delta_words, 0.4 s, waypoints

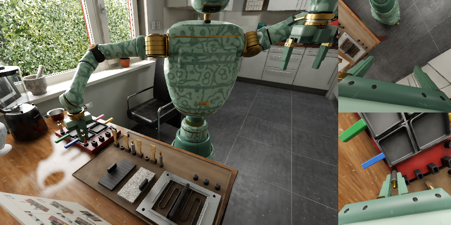R -424 515 661, 0 100 0, 70 0 71, 15. L 444 141 573, 0 100 0, 99 0 11, 110. Base. Camera 595, 0 49 87, 100 0 0

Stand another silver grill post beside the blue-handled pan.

R right 0 tipaway 0 open 14 L right 0 B500500500
